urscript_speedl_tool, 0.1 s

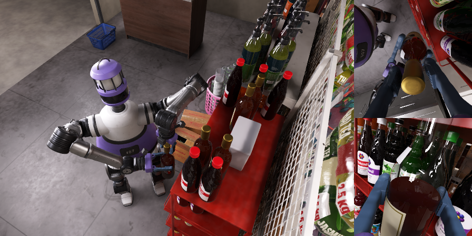R -30 1046 543, 99 0 13, 13 0 -99, 72. L -36 921 545, 0 100 0, 80 0 -60, 38. Camera 2326, 1 79 61, 100 -1 0

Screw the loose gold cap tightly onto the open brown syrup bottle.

speedl(in_tool([-0.001, -0.001, -0.005, 0.09, -0.02, 0.03]), a=5) # right
rq_move(96) # right
speedl(in_tool([0.001, -0.001, -0.006, 0.00, -0.01, 0.86]), a=5) # left
rq_move(255) # left
